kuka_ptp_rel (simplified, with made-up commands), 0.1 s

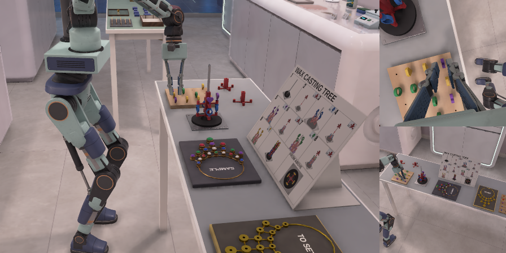R joints 72 52 69 122 -81 63 122, 431 -203 69, 6 -28 -96, -98 -20 -1, 20. Torso joints 387. Base. Camera 516 -1766 658, -1 90 -43, 100 3 3

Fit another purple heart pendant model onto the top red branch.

PTP_REL {A1 -0.39, A2 0.54, A3 -0.85, A4 -0.05, A5 -0.89, A6 -0.38, A7 0.47}
